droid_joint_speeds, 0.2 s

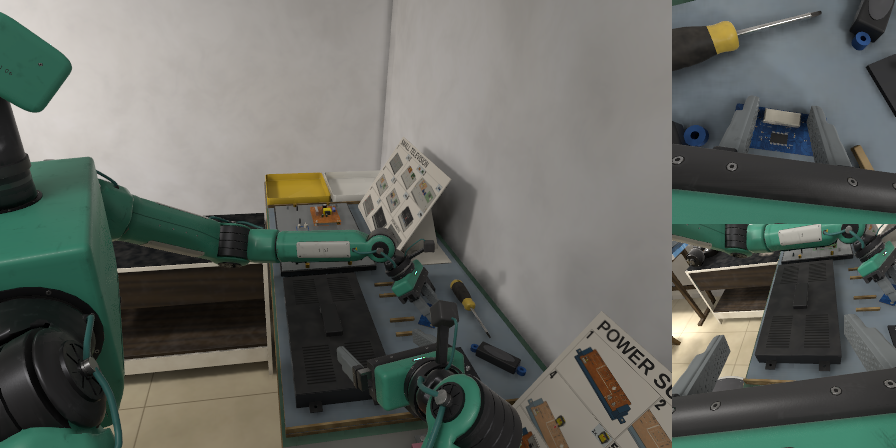R joints 22 50 -7 120 -65 73 -45, 483 -208 243, 8 94 -34, 100 -9 -1, 110. L joints 54 17 -50 67 -120 54 -17, 803 48 27, 47 -53 -71, -75 -66 0, 47. Torso joints 650. Base. Camera 202 -616 684, 40 80 -45, 90 -43 3

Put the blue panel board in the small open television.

[0.00, 0.00, 0.00, 0.00, 0.00, 0.00, 0.00, 0.00, -0.01, 0.00, 0.00, 0.02, -0.04, 0.00, 0.07, 0.94, 0.000, 0.000, 0.000, 0.00]
